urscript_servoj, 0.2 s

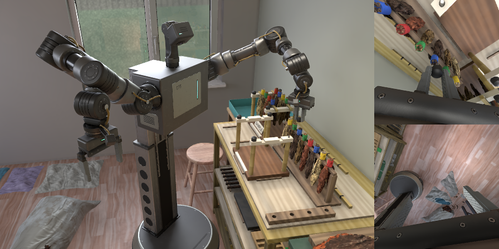R joints 15 136 -22 112 -69 40 104, 270 -599 404, 0 0 -100, 0 -100 0, 110. L joints 122 29 -127 93 -75 21 -133, 566 323 278, 2 14 -99, -98 17 0, 22. Torso joints 766. Camera 940 -1033 931, -55 70 -46, 79 61 -3
servoj([0.2651, 2.3782, -0.3840, 1.9579, -1.2111, 0.6979, 1.8195]) # right
rq_move(0) # right
servoj([2.1243, 0.5120, -2.2083, 1.6236, -1.3174, 0.3646, -2.3204]) # left
rq_move(203) # left
set_torso([0.766])

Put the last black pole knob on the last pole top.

servoj([0.2670, 2.3743, -0.3877, 1.9590, -1.2098, 0.6939, 1.8195]) # right
servoj([2.1141, 0.3936, -2.1758, 1.6403, -1.2844, 0.3976, -2.2218]) # left
rq_move(255) # left
set_torso([0.767])
